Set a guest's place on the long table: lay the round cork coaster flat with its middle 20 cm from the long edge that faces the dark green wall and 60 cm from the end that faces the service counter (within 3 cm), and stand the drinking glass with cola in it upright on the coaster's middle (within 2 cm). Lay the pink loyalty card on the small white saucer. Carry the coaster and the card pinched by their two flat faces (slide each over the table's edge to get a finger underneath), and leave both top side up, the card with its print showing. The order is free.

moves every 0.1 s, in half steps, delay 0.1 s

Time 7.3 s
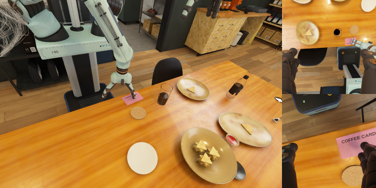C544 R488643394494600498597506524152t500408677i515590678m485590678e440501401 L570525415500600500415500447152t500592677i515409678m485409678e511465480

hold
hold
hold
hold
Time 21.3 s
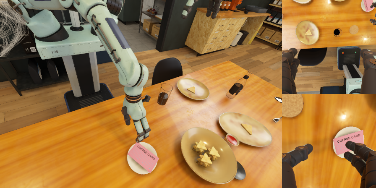C544 R511631334509599487558484420088t500444676i515555678m485555678e447522398 L570525415500600500415500447152t500592677i515409678m485409678e511465481

R514514601513496511500t500489500i500511500m500511500
R512516607513496511500t500489500i500511500m500511500
R513518605513496511500t500488500i500511500m500511500
R511522598514496509500t500489500i500511500m500510500
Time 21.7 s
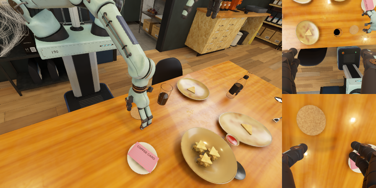C544 R514634356502600496562495421116t500430676i515568678m485569678e452521407 L570525415500600500415500447152t500592677i515409678m485409678e511465480

R510528589514496509500t500493500i500507500m500507500
R508532571512498509500
R507532551510498508500
R504528531507498505500
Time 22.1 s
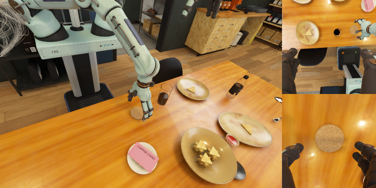C544 R516640372496600504563506423130t500423676i515575678m485575678e455526412 L570525415500600500415500447152t500592677i515409678m485409678e511465481

R502520518
R502510507502500501500
hold
hold
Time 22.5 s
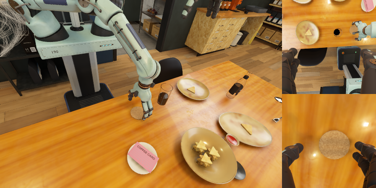C544 R517643374495600506564508423130t500423676i515575678m485575678e456529412 L570525415500600500415500447152t500592677i515409678m485409678e511464481

hold
R497510501
R496520501
R495524502
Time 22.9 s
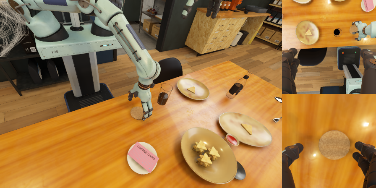C544 R516645374495600506563508423130t500423676i515575678m485575678e456530412 L570525415500600500415500447152t500592677i515409678m485409678e511465481

R497518503
R491508512
R485502524
R473500545
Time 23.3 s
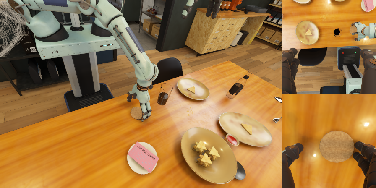C544 R514647377495600506563508423130t500423676i515575678m485576678e456528413 L570525415500600500415500447152t500592677i515409678m485409678e511465481

R463500561
R455498571502500501500
R454498575e497446544
R454498575
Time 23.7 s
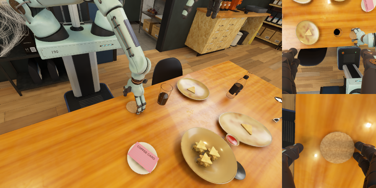C544 R506647391496600506564508423131t500423676i515575678m485576678e456516421 L570525415500600500415500447152t500592677i515409678m485409678e511465480

R454500575
R454500573
R459500566
R469498550
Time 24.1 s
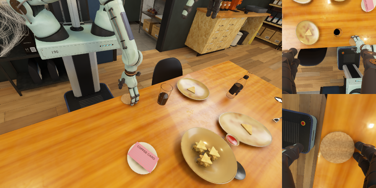C544 R496647406496600506564508423131t500423676i515575678m485576678e454507429 L570525415500600500415500447152t500592677i515409678m485409678e511465480

R479498533t500503500i500498500m500499500
R490494516t500504500i500499500
R499490504500500500500t500507501i500497501m500497501
R498488499493498495500t500501500i500498500m500499500
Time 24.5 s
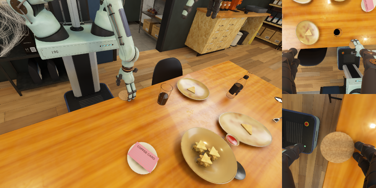C544 R494646411495600506563508423125t500427677i515574678m485575678e453504432 L570525415500600500415500447152t500592677i515409678m485409678e511465480

R496494499487494489500t500502500i500495500m500496500
R494506500481492482500t500504500i500493500m500493500
R492516499477490477500t500508500i500491500m500491500
R491518501475488476500t500509500i500489500m500490500
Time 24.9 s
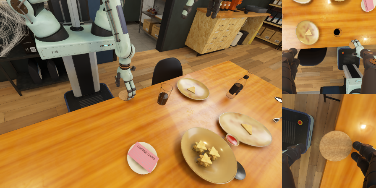C544 R493647410507600494567490427113t500432677i515566678m485568678e452500436 L570525415500600500415500447152t500592677i515409678m485409678e511465480

R489518500475488476500t500507500i500490500m500489500
R489516500475488476500t500505500i500490500m500489500
R491514501475488474500t500505500i500495500m500491500
R491514501476488472500t500506500i500495500m500491500e512520530
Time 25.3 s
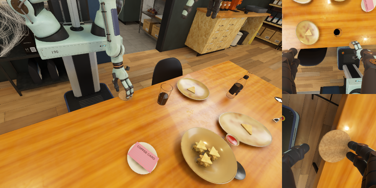C544 R491650410526594477569466437093t500440677i515555678m485555678e452500440 L570525415500600500415500447152t500592677i515409678m485409678e511465480

R492514504476488472500t500508500i500494500m500495500e520534545
R494510504476488472500t500508500i500491500m500495500e522544555
R495508502477488470500t500508500i500495500m500495500e525552549
R495508502479486471500t500509500i500494500m500492500e524560541
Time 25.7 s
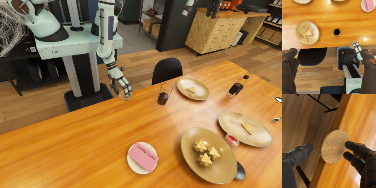C544 R490653410546582466565442450076t500449677i515547678m485548678e457508449 L570525415500600500415500447152t500592677i515409678m485409678e511465480

R495506502479488471500t500510500i500494500m500490500e523568536
R495506502479488469500t500511500i500492500m500489500
R494504504481488470500t500510500i500490500m500495500
R493504506481488470500t500511500i500489500m500494500
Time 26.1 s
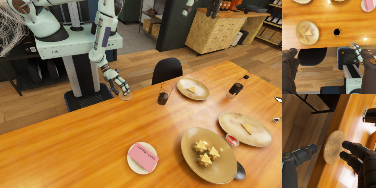C544 R489653410565565460555424465054t500462677i515539678m485537679e461523455 L570525415500600500415500447152t500592677i515409678m485409678e511465480

R496502505482486468500t500506500i500489500m500494500
R496500505483488470500t500506500i500489500m500491500
R499498504486490476500t500506500i500495500m500490500
R501496504491494484500i500494500m500489500
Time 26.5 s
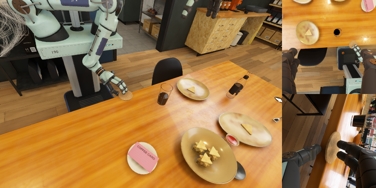C544 R489653412579546460541411479035t500471677i515527678m485529679e464539459 L570525415500600500415500447152t500592677i515409678m485409678e511465480

R500496500t500506500i500494500m500494500
Rt500505500m500495500
R501498498499500497500t500502499i500498499m500497499
Rt500505498i500496498m500494498
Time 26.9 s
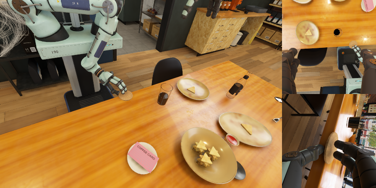C544 R489652412581542460538409481022t500477677i515522678m485521678e464542459 L570525415500600500415500447152t500592677i515409678m485409678e511465480

R500500500500500500500t500502500i500499500m500498500
Rt500504499i500497499m500497499
Rt500506498i500495499m500496499
Rt500500501i500500501m500499501
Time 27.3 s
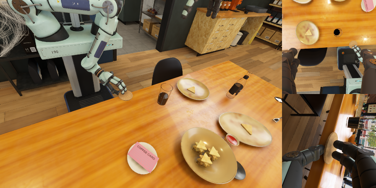C544 R489652412581542460538409481014t500481675i515518677m485517677e464542459 L570525415500600500415500447152t500592677i515409678m485409678e511465480

Rt500501501i500498501m500497501
Rt500501502i500498501m500497501
Rt500504501i500496500m500495500
Rt500504500i500496500m500495500
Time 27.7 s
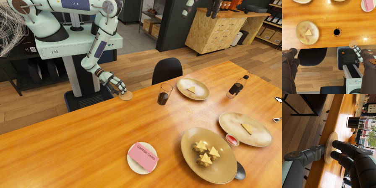C544 R489652412581542460538409481009t500483677i515516678m485514678e464542459 L570525415500600500415500447152t500592677i515409678m485409678e511465480

Rt500505500i500495500m500495500
Rt500500499m500500499
Rt500502499i500499500m500497499
Rt500506498i500498499m500495498
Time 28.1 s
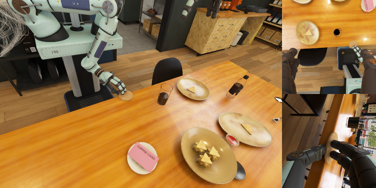C544 R489652412581542460538409481007t500484677i515513678m485513678e464542459 L570525415500600500415500447152t500592677i515409678m485409678e511465480

Rt500510497i500496498m500492498
R500496500t500511495i500493497m500490496e499496508
R500484500t500510496
R500468500
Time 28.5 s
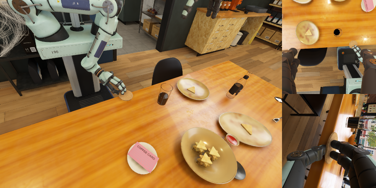C544 R489651412581542460538409481004t500486676i515513678m485512678e464541460 L570525415500600500415500447152t500592677i515409678m485409678e511465480

R500446500
R500436500
R500442500
R500460500
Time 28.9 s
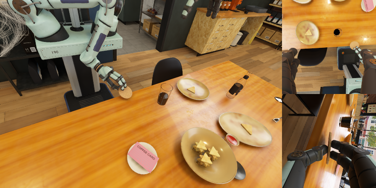C544 R489639412581543460538410481002t500488676i515512678m485511678e462528460 L570525415500600500415500447152t500592677i515409678m485409678e511465480

R500480500
hold
hold
R495498485500504500500
